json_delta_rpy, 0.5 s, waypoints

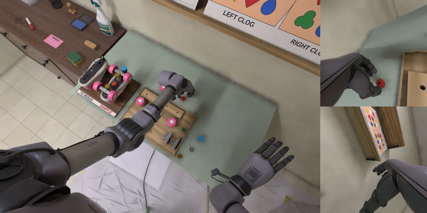R 444 -255 299, 75 -49 -44, 58 16 80, 96, tips 15 -12 123, 26 105 124, 5 106 125, -16 106 122, -40 102 103. L 606 122 44, 0 -1 -100, -71 71 0, 37, tips 15 -21 125, 23 -73 125, 5 -73 125, -11 -40 66, -27 -38 59. Base. Head 33 69. Camera 207 30 869, 30 20 -93, 54 -84 0

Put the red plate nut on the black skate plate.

{"right": {"position": {"x": 0.1, "y": 0.0, "z": 0.1}, "middle": {"middle_x": 0.0, "middle_y": -0.1, "middle_z": 0.0}, "ring": {"ring_x": 0.0, "ring_y": -0.1, "ring_z": 0.0}}, "left": {"position": {"x": 0.2, "y": 1.3, "z": -30.5}, "rotation": {"roll": 0.5, "pitch": 0.1, "yaw": 0.5}, "thumb": {"thumb_x": 0.1, "thumb_y": 0.0, "thumb_z": 0.0}, "index": {"index_x": -0.5, "index_y": 0.4, "index_z": 0.0}, "middle": {"middle_x": 0.0, "middle_y": 0.5, "middle_z": 0.0}, "ring": {"ring_x": -0.3, "ring_y": 0.0, "ring_z": -0.8}, "little": {"little_x": 0.0, "little_y": 0.0, "little_z": 0.1}}, "head": {"pan": -0.2, "tilt": -0.1}}
